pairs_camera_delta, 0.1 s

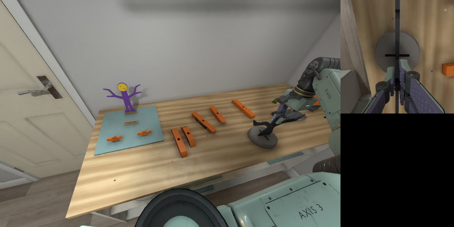R 521 30 548, 0 73 68, -14 -68 72, 5. Base. Head 12 43. Camera 550, 0 -73 -68

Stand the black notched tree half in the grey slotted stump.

position x=+0 y=+4 z=+4 grip=-5 | base forward=+0 left=+0 turn_left=+0.0 | head pan=+0.2 tilt=+0.0
